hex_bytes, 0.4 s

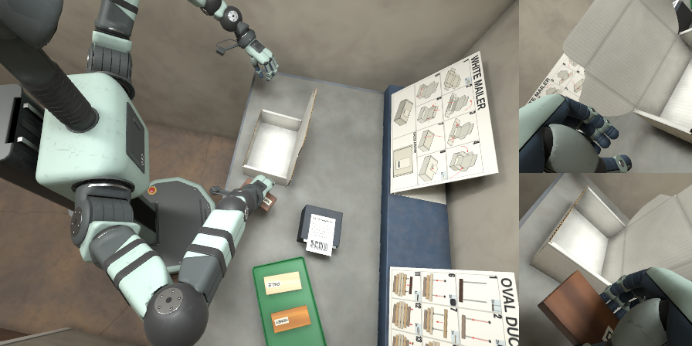R 35 810 269, 1 100 0, 58 0 82, 46, tips 12 8 105, 18 66 105, 3 66 105, -11 66 102. L 59 758 669, 26 95 -17, -77 31 55, 19, tips 13 -24 105, 18 -55 105, 4 -55 105, -10 -56 102. Base. Camera 1744, 5 92 38, 100 -5 0

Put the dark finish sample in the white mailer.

9B8BED81680180F5399D18008008008008008008008008008008008007F8807802800800800C27800800800800800800800800800800800800800800800
